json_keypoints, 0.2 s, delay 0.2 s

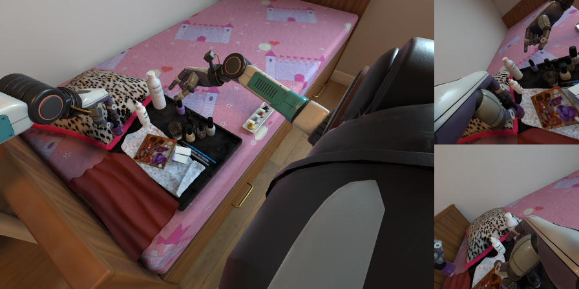R 551 -398 177, 36 79 -49, 88 -47 -10, 27, tips 15 16 122, 15 79 123, 6 36 86, -9 32 78, -18 32 70. L 595 -194 190, 3 -9 -100, -57 81 -9, 15, tips 15 -33 121, 24 -61 123, 6 -63 123, -8 -28 65, -16 -31 56. Camera 116 -58 615, 36 -47 -81, -79 -61 0
{"right": {"points": [507.4, -492.8, 236.2, 530.5, -387.0, 179.5, 571.6, -409.0, 174.6], "thumb": [14.7, 16.0, 122.0], "index": [15.1, 79.4, 123.0], "middle": [6.4, 36.4, 86.3], "ring": [-8.6, 31.7, 78.1], "little": [-18.2, 31.9, 70.2]}, "left": {"points": [590.9, -182.7, 309.2, 584.6, -179.7, 188.1, 604.5, -207.9, 191.3], "thumb": [14.8, -32.6, 121.4], "index": [23.5, -61.5, 122.7], "middle": [6.2, -63.1, 122.7], "ring": [-7.8, -28.3, 64.7], "little": [-16.5, -31.3, 56.4]}}

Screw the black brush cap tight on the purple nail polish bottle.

{"right": {"points": [526.6, -561.1, 224.6, 549.6, -466.1, 151.3, 590.7, -487.8, 150.7], "thumb": [15.1, 16.4, 122.2], "index": [15.7, 78.3, 122.9], "middle": [6.3, 36.3, 86.8], "ring": [-9.0, 31.0, 77.3], "little": [-17.7, 32.2, 71.0]}, "left": {"points": [613.8, -198.1, 249.5, 613.2, -204.1, 129.2, 627.3, -218.3, 131.5], "thumb": [16.1, -50.7, 114.8], "index": [22.1, -53.2, 120.8], "middle": [5.9, -53.4, 118.8], "ring": [-8.0, -28.4, 62.8], "little": [-16.0, -31.4, 57.5]}}
